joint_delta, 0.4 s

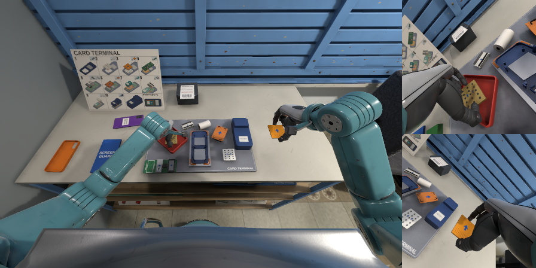R joints 19 35 -9 135 28 -101 29, 424 -265 197, 1 0 -100, 100 1 1, 34, tips 15 13 124, 15 80 126, 7 43 68. L joints 28 16 -38 98 5 -83 46, 494 136 40, -8 -1 -100, -99 -12 8, 33, tips 16 -13 110, 17 -77 108, 6 -45 64. Torso joints 373. Base. Head 0 54. Camera 120 0 599, 58 0 -81, 0 -100 0

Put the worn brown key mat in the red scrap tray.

R500500500500500500500486t500504500i500496500m500500500 L491498497478491529503485t500493499i501505498m500500500 B500500500
